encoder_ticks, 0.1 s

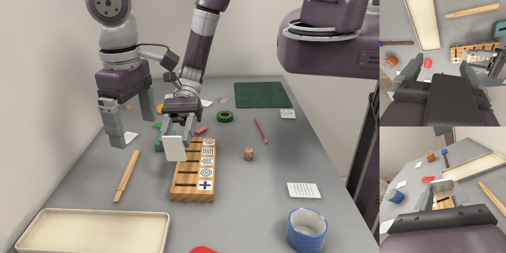R joints -41 72 27 62 -70 -60 -154, 338 288 137, -19 91 -37, 98 16 -11, 49. L joints 35 27 26 102 0 24 -35, 359 400 230, 0 0 -100, 0 -100 0, 94. Torso joints 817. Base. Camera 57 763 484, 39 -78 -49, -91 -41 -6
1587,2871,2361,2751,1257,1361,290,49,2447,2359,2346,3212,2047,2322,1650,94,817,0,0,2048

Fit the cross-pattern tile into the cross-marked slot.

1564,2971,2325,2654,1204,1353,264,39,2446,2359,2346,3212,2048,2323,1650,94,817,0,0,2048
